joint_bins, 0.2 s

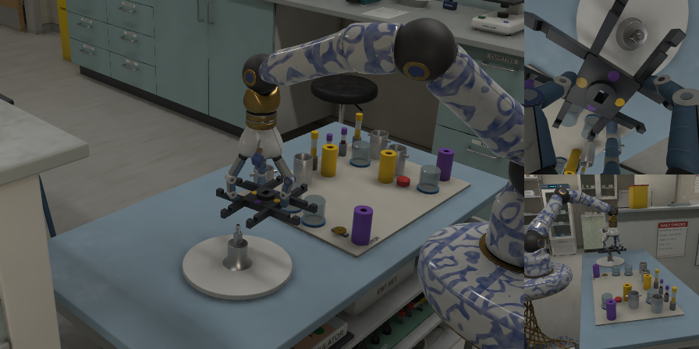R joints -61 45 -51 87 36 67 -7, 512 244 135, -1 -1 -100, 98 17 -1, 85, tips 0 -57 146, 42 27 146, -39 23 146. Torso joints 527. Base. Camera -310 1124 764, 61 -66 -44, -72 -69 3

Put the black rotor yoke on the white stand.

126 135 128 117 133 132 152 127 128 128 128 129 128 129 129 128 128 128 128 128 128
